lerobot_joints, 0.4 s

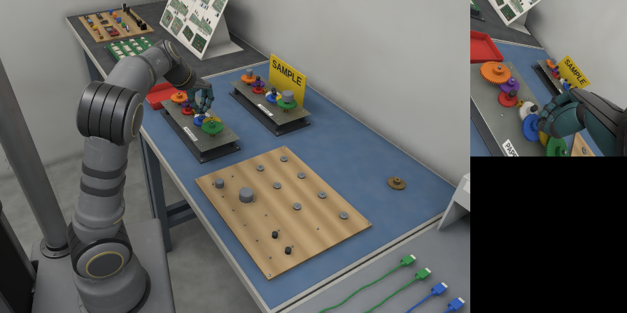R joints -11 12 57 99 -44 51 59, 325 391 88, 1 0 -100, 89 46 0, 5, tips 13 31 104, 20 49 105, 5 49 105. Torso joints 362. Base. Camera 179 -505 669, 20 74 -64, 97 -25 1
{"j1.pos": -10.9, "j2.pos": 12.4, "j3.pos": 57.3, "j4.pos": 98.9, "j5.pos": -43.5, "j6.pos": 50.6, "j7.pos": 59.0, "grip.pos": 6, "thumb_x.pos": 12.5, "thumb_y.pos": 31.0, "thumb_z.pos": 104.4, "index_x.pos": 20.4, "index_y.pos": 48.8, "index_z.pos": 105.0, "middle_x.pos": 5.2, "middle_y.pos": 48.6, "middle_z.pos": 105.2, "t1.pos": 362.1, "forward.pos": 0.0, "left.pos": 0.0, "turn_left.pos": 0.0}

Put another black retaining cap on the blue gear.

{"j1.pos": -10.6, "j2.pos": 12.2, "j3.pos": 57.1, "j4.pos": 99.6, "j5.pos": -43.4, "j6.pos": 49.9, "j7.pos": 59.0, "grip.pos": 0, "thumb_x.pos": 13.2, "thumb_y.pos": 39.7, "thumb_z.pos": 102.3, "index_x.pos": 19.4, "index_y.pos": 44.8, "index_z.pos": 103.6, "middle_x.pos": 5.1, "middle_y.pos": 45.2, "middle_z.pos": 103.8, "t1.pos": 362.1, "forward.pos": 0.0, "left.pos": -0.2, "turn_left.pos": 0.0}
